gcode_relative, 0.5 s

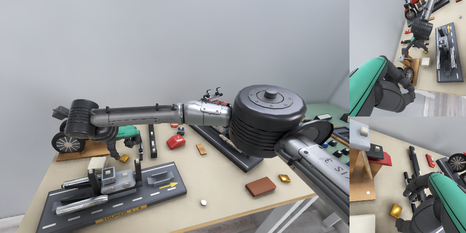R 601 26 48, 2 -2 -100, 81 -59 3, 44, tips 15 18 124, 23 76 125, 6 76 125, -10 40 66, -21 39 59. L 469 300 294, -1 0 -100, -57 82 0, 0, tips 15 -39 123, 18 -50 125, 6 -44 68, -10 -41 61, -22 -41 55. Base. Camera 219 -24 422, 80 -24 -54, -24 -97 7

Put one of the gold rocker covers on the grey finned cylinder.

T1 G91 G1 X0.7 Y1.0 Z-26.4 A0.0 B0.0 C0.0 S43.8
